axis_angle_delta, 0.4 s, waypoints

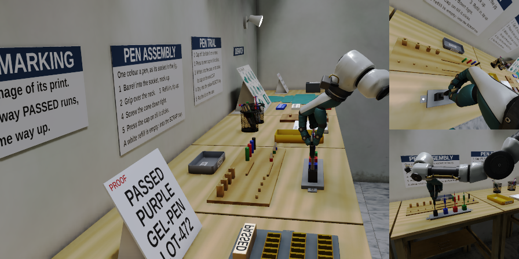R 549 -281 129, 0 1 -100, 5 -100 -1, 1, tips 14 39 124, 24 56 125, 6 54 125, -10 41 57, -22 41 52. Base. Camera 1478 355 394, -62 -76 -20, -77 64 -5

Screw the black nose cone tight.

position: 0.0 0.0 0.1; rotation: -0.01 0.01 -1.00 26.6; gripper: 0.0; thumb: 0.2 1.1 -0.4; index: -0.2 -0.5 -0.2; middle: 0.0 -0.4 -0.2; ring: 0.0 0.0 0.0; little: 0.0 0.1 -0.1
base: 0.0 0.0 0.0
